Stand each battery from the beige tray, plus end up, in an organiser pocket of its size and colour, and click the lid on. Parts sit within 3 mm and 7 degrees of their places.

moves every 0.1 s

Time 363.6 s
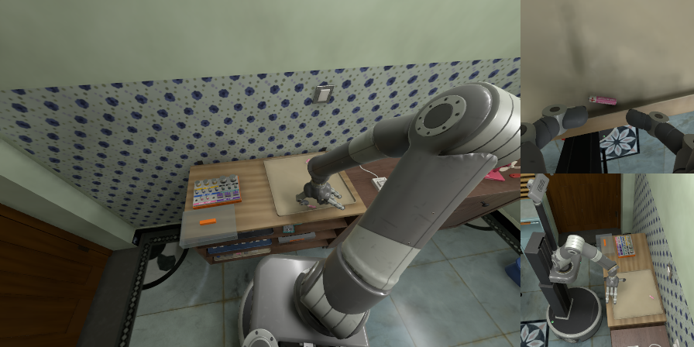C551 R566690355512599500599488495046t500464658i530624657m500533660r470625657e574540302

R499515502
R499515502
R499510501
R500507500
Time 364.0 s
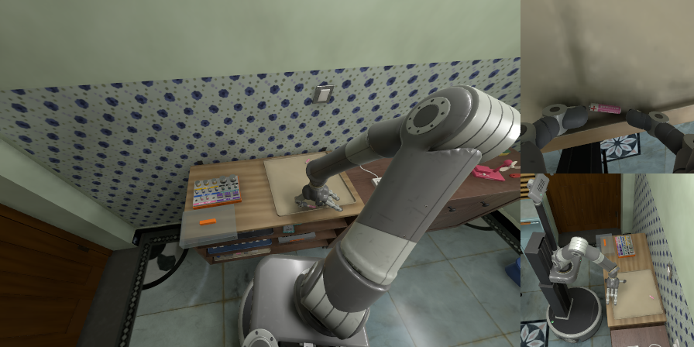C551 R565696355512599499599488495046t500464658i530624657m500533660r470625657e575543307

R500507500500500500500
hold
R500501500
hold
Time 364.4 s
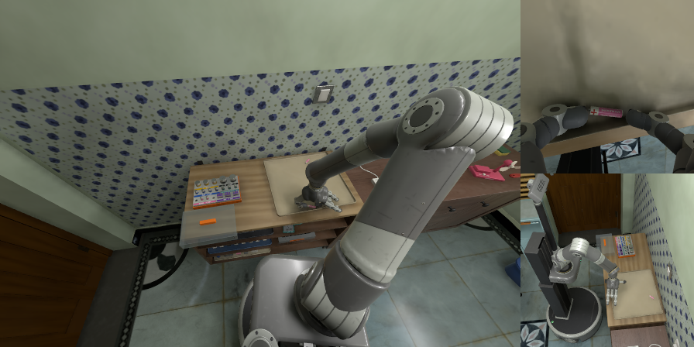C551 R565698355512599499599488495046t500464658i530624657m500533660r470625657e576544309

Rt500504500m500495500
hold
R500500500m500495500
Rt500506500m500495500
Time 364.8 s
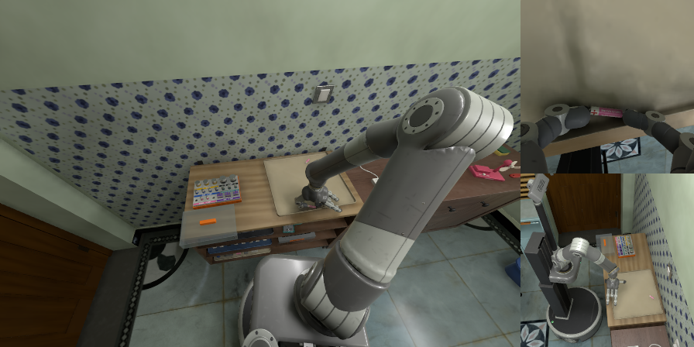C551 R565698356512599499599488495038t500467658i530624657m500529660r470625657e576544309

Rm500495500
Rt500500499m500499499
Rt500500499i500497503m500496498r500498501
Ri500494505r500496504
